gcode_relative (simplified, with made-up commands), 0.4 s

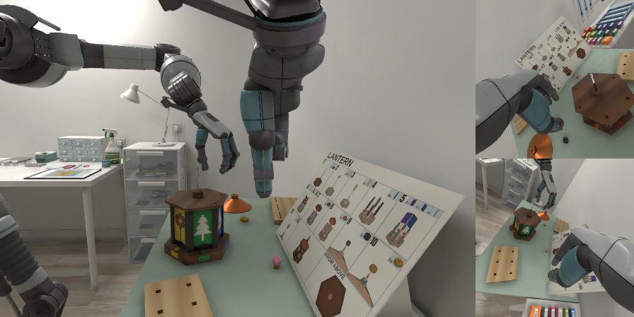R 718 -400 284, 0 0 -100, 26 97 0, 3, tips 22 41 153, 24 75 155, 9 54 93. L 644 39 206, 0 0 -100, -90 44 0, 44, tips 21 -25 153, 33 -90 155, 9 -90 154. Base. Camera 657 -726 371, 7 98 -18, 100 -7 2

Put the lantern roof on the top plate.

T1 G91 G1 X0.0 Y0.0 Z0.0 A0.0 B0.0 C0.0 S3.7
T2 G91 G1 X31.8 Y79.9 Z-39.9 A0.0 B0.3 C-1.4 S44.3
